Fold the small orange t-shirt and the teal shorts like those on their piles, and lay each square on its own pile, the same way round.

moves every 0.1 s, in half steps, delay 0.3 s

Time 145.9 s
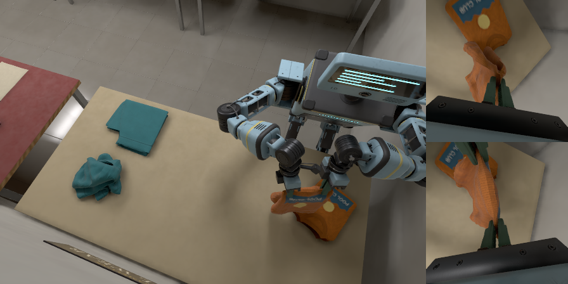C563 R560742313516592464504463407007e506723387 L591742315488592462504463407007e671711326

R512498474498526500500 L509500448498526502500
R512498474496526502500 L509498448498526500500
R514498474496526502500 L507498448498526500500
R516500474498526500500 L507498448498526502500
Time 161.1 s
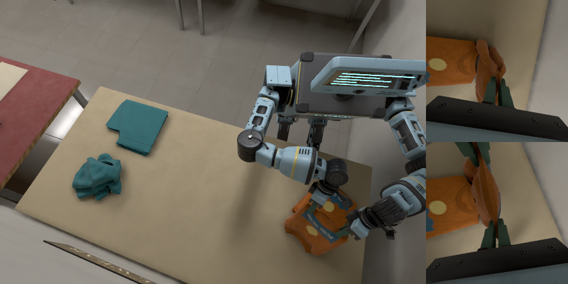C563 R583760302481590460437458434007e524723355 L605760281461590479437458435007e686732335

R478500508500510500500 L472498500498510500500 B498486524
R478500508500510500500 L472500500498510500500 B498486524
R480500508500510500500 L472500500500510500500 B499487524
R482500506500510500500 L474500500500508500500 B499487523
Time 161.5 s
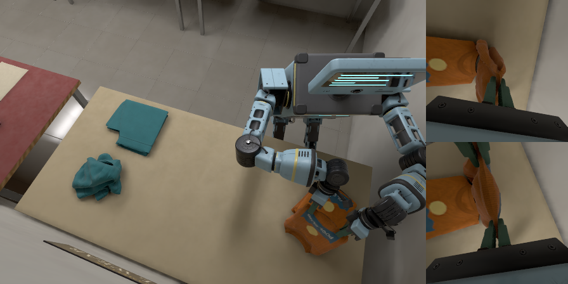C563 R583760302481590460437458434007e522723350 L605760280461590480437458435007e682732341

R482500506500510500500 L474500498500508500500 B499487523
R480498508500510500500 L474500500500510500500 B499487523
R480498506500510500500 L474498502500510500500 B499488522
R482500504500508500500 L478500500500508500500 B498488521
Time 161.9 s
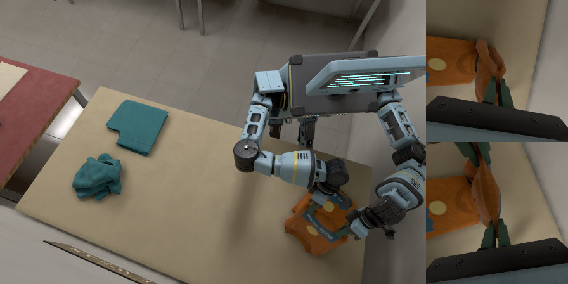C563 R583760302481590460437458434007e520723345 L605760280461590479437458435007e677732346

R484500506500508500500 L478500498500508500500 B498489520
R484500506500508500500 L478500500500508500500 B499489519
R484500506500508500500 L478498500500508500500 B499490518
R486500504500508500500 L482500498500506500500 B499491517
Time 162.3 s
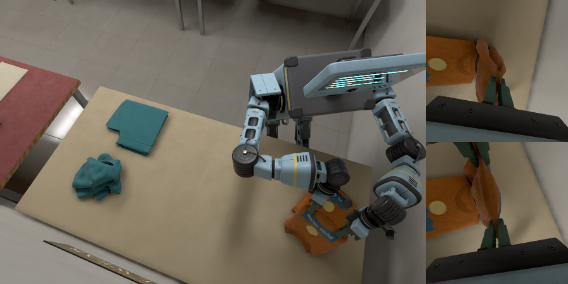C563 R583760302482590460438458434007e519723340 L605760281461590479437458435007e672731351

R488500504500506500500 L484500500498506500500 B499491515
R490500504500506500500 L484500500498506500500 B499492514
R488500504500506500500 L484500500500506500500 B499493513
R490500504500504500500 L488500500 B500493512
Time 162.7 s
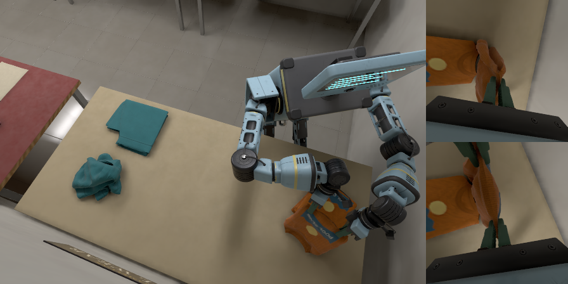C563 R583760302481590460437458434007e518723336 L605760281461590479437458435007e667730354

R492500504500504500500 L490500500500504500500 B500494510
R492500502500504500500 L490500498500504500500 B499495508
R494500502 L492500500500504500500 B499496507
R496498502500502500500 L494498502 B500497505
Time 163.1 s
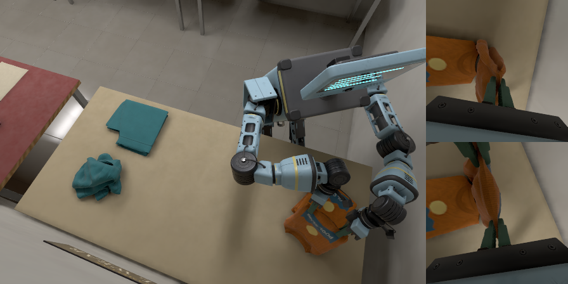C563 R583760302482590460438458434007e518723333 L605760281461590479437458435007e664730357

L496500500 B500498503
R500500498500502500500 B500499502
hold
R500500502
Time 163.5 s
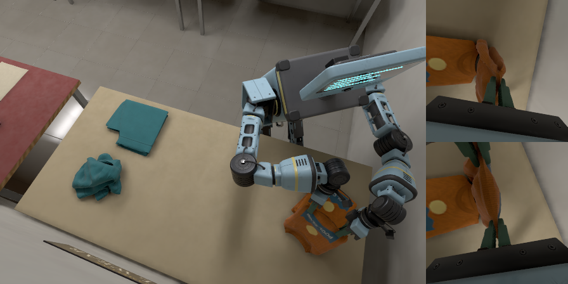C563 R583760302482590460438458434007e517723331 L604760281461590479437458435007e661730358

hold
hold
hold
hold
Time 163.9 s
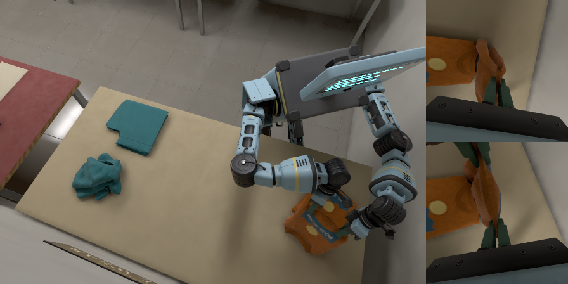C563 R583760302481590460437458434007e517723331 L605760281461590479437458435007e661730358

hold
hold
hold
hold
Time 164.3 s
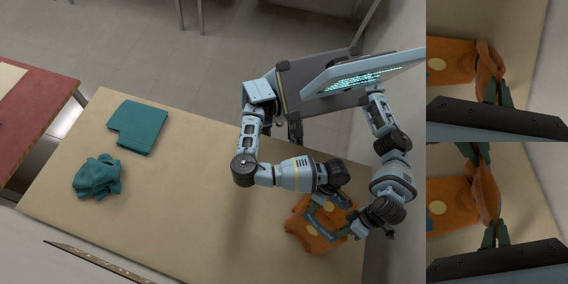C563 R583760302481590460437458434007e517723331 L605760281461590479437458435007e661730358

hold
hold
hold
hold
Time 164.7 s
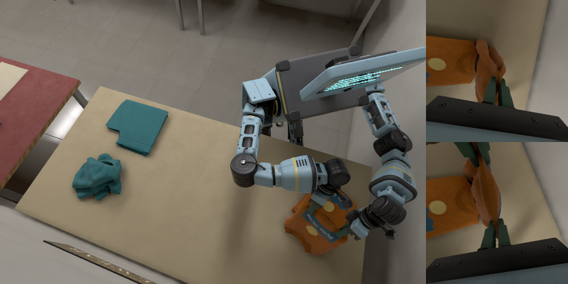C563 R583760302481590460437458434007e517723331 L605760281461590479437458435007e661730358

hold
hold
hold
R508500508500500498500 L506500508500500498500
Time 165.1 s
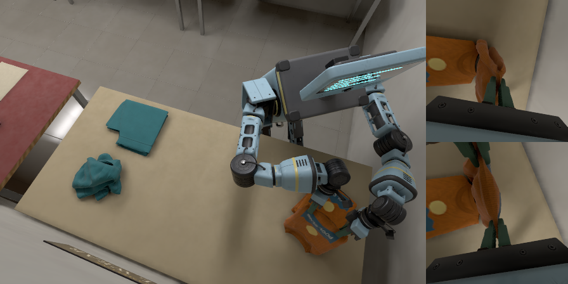C563 R583760302481590460437458434007e517723331 L605760281461590479437458435007e661730358

R516502516e506490500 L516502516
R524508526500500496500e508480502 L526508524500500496500
R531512531500500494500e510472504 L533512529500500494500
R531516535500500494500e516472504 L533518533502498492500
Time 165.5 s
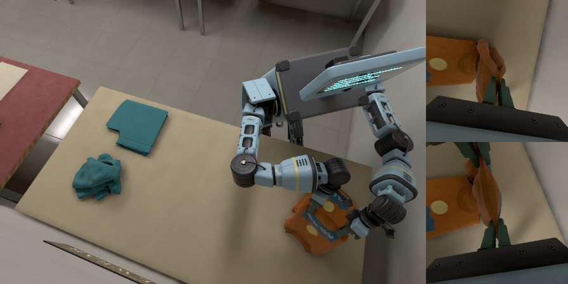C563 R584760303482590461437459434007e518723331 L606760282462590479437458435007e662730358

R531514533500500494500e516472504 L533516533502498494500
R531520531502500494500e516480502 L531522531502500494500
R531522531504500494500e518496498 L531524529504500494500
R529526530504500494500e522506496 L529526530506500494500
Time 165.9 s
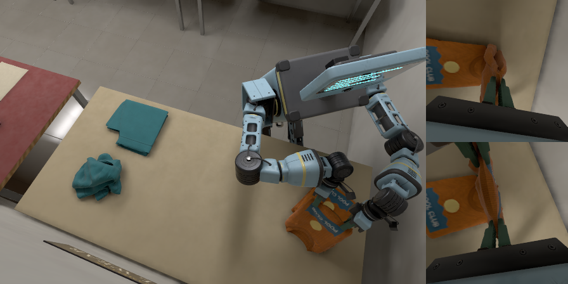C563 R590763310486591460436461434007e521718331 L612763288466592479436461434007e674733359

R526530528506500494500 L529530530506502494500
R526530528506500494500 L526530528504502496500
R526532528504500494500 L526532526504500496500
R524532526504500496500 L526532526506500496500
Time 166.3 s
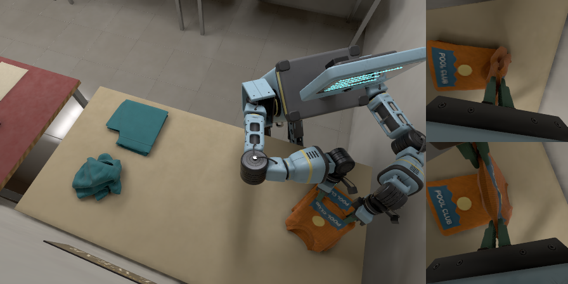C563 R597768316490592462434465433007e525716331 L619769295470594482435466432007e683736361

R524534526506500496500 L524532526506500496500
R524532526504500496500 L524534524504500496500
R524534526504500496500 L524534524504500496500
R524534524504500496500 L524534526504500496500
